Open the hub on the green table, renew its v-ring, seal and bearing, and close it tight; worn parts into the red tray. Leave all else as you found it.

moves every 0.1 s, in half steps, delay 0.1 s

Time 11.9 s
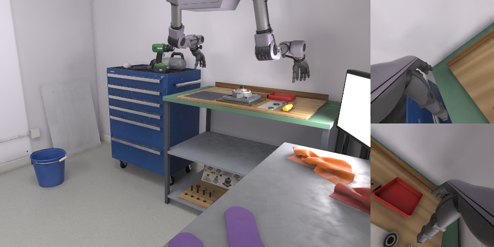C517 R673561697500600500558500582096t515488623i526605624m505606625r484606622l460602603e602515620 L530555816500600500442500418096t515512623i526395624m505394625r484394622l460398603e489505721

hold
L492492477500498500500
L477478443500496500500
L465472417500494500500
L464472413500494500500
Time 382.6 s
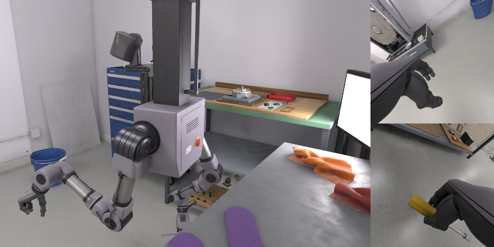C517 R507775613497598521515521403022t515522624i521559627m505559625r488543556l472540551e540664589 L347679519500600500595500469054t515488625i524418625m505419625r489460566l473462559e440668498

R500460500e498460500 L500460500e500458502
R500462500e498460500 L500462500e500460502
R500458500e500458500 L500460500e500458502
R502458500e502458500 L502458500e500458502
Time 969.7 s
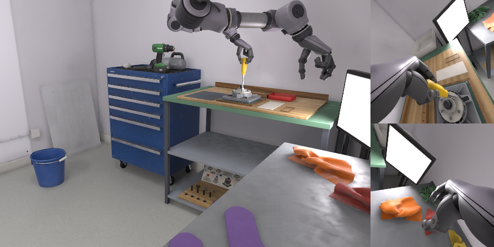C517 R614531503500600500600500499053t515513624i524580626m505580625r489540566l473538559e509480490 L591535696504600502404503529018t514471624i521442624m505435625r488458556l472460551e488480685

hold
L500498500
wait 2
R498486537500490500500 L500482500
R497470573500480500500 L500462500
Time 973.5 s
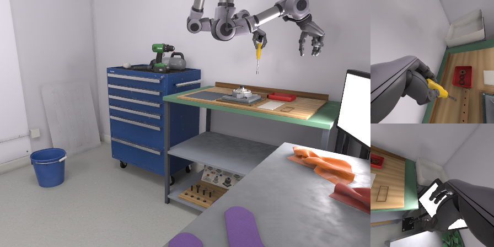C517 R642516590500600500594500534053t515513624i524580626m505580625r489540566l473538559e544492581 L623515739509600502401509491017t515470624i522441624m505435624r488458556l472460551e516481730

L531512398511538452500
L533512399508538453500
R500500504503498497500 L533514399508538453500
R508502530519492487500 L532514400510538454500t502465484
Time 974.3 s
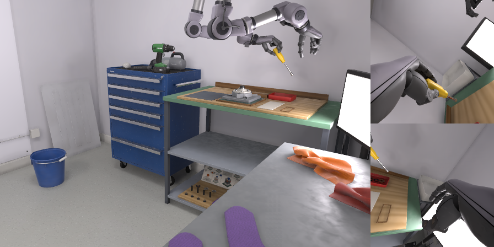C517 R646516602516595525587474542053t515513624i524580626m505580625r489540566l473538559e539492577 L639521696569572493438564546017t514470623i522441624m505435625r488458556l472460551e513490696

R519510575548478467500 L538514403508542453500
R519512575550478468500 L538512403508542453500
R521512574550478468500 L538512403506542452500
R522512572547478469500 L540512404508542453500
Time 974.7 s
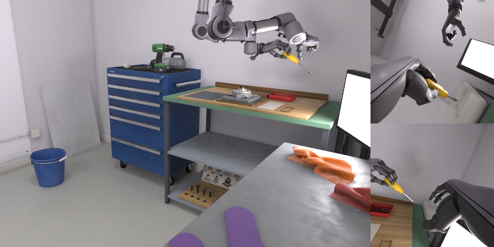C517 R650518620529576558570442541053t515513624i524580626m505580625r489540566l473538559e539491572 L648524675585547476477574563017t513470623i522441624m505434625r488458556l472460551e524492696

R522512572547478469500 L539510410507538455500
R523512570547478469500 L523506445504524473500
R524510568546480471500 L507502479501512489500
R516502547532488479500
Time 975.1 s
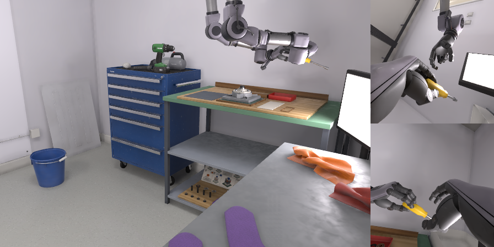C517 R655520636531545583549417527053t515513624i524580626m505580625r489540566l473538559e553492570 L654525659587527459510573568017t513470623i522441624m505434625r488458556l472460551e544492693

hold
R500500500503498499500 Lt505466485i499514495
hold
hold
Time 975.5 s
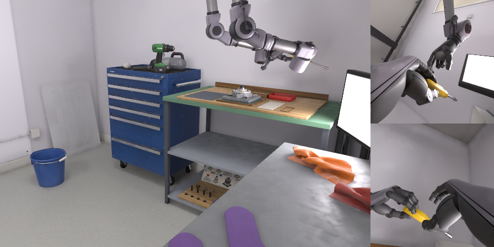C517 R656520640531535589543412520053t515513624i524580626m505580625r489540566l473538559e563492574 L654525659587526458511573568017t514470623i522441625m505435625r488458556l472460551e545492693

hold
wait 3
L501498498
L499498497
Lt506465484m500522488
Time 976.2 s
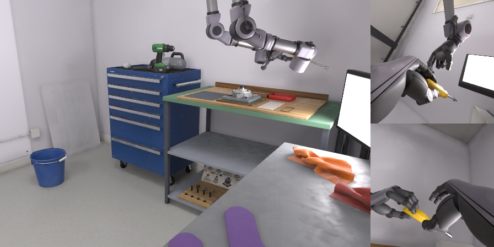C517 R656520640531535589543412520053t515513624i524580626m505580625r489540566l473538559e563492574 L654525659587526458511573568017t514470623i522441625m505435625r488458556l472460551e545492693

R498500499
hold
R502500501
R508508521
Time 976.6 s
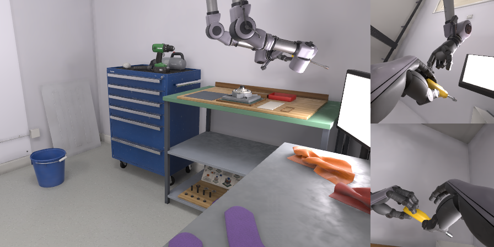C517 R656520640531535589543412520053t515513624i524580626m505580625r489540566l473538559e563492574 L654525659587526458511573568017t515470624i522441625m505435624r488458556l472460551e545492693

R517516545
R520520558
R521520556
R516518547
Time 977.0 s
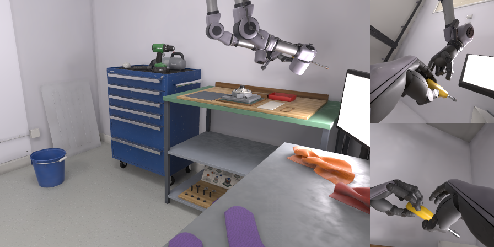C517 R659523649531534589543412520053t515513624i524580626m505580625r489540566l473538559e568491580 L654525659587526458511573568017t515470624i522441625m505435624r488458556l472460551e545492693

R513512534
R507508519
hold
hold
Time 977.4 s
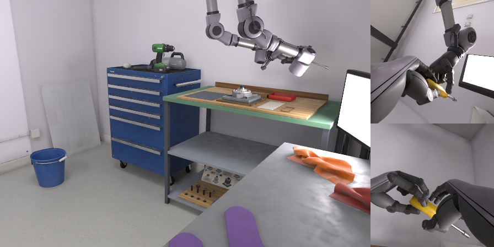C517 R661525655531534589542412520053t515513624i524580626m505580625r489540566l473538559e574490586 L654525659587526458511573568017t515470624i522441625m505435624r488458556l472460551e545492693

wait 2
Rt500502500i500498499m500499500
Rt500505500i500495499m500495500
Rt500505500i500495500
Rt500505500i500495500m500495500
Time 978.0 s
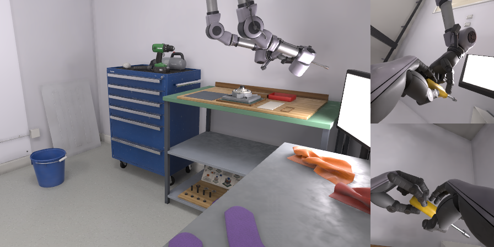C517 R661526655530535589543412520049t515515624i523578625m505579625r489540566l473538559e574490586 L654525659587526458511573568017t515470624i522441625m505435624r488458556l472460551e545492693

Rt500504500i500496500m500495500
Rt500504500i500495500m500495500
Rt500504500i500496500m500495500
Rt500504500i500496500m500495500
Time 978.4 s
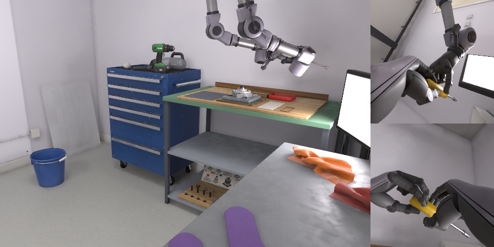C517 R661526655531535589543412520037t515520624i523572625m505572625r489540566l473538559e574490586 L654525659587526458511573568017t515470624i522441625m505435624r488458556l472460551e545492693

Rt500504500i500496500m500495500
Rt500504500i500496500m500495500
Rt500504500i500496500m500495500
Rt500499500i500496500m500500499
